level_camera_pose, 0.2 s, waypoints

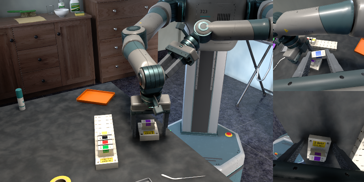R 38 596 883, -2 97 26, -100 0 -8, 98. L 64 420 972, -72 57 -40, -49 0 87, 47. Camera 614, -1 44 90, 100 1 0
R510649471498597526400500492098 L516605493428557460451500587047

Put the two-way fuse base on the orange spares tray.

R510649471498597525400500492059 L516605493429558460450500587037
